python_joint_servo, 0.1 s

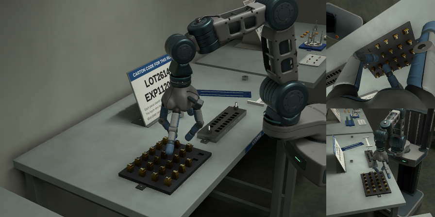R joints -13 3 4 109 0 67 34, 547 98 1009, 0 0 -100, 92 -40 0, 22, tips 0 -21 157, 124 0 138, 0 20 157, -124 0 138. Torso joints 578. Base. Camera 706 1186 1604, -9 -90 -42, -99 11 -3
arm.servo_j([-0.235, 0.058, 0.066, 1.905, -0.008, 1.172, 0.590])
arm.gripper.move(0.022)
arm.move_thumb(0.000, -0.021, 0.157)
arm.move_index(0.124, 0.000, 0.138)
arm.move_middle(0.000, 0.020, 0.157)
arm.move_ring(-0.124, 0.000, 0.138)
torso.move(0.578)
base.move(0.000, 0.000, 0.000)

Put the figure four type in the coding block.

arm.servo_j([-0.252, 0.091, 0.106, 1.901, 0.005, 1.136, 0.724])
arm.move_middle(0.000, 0.021, 0.157)
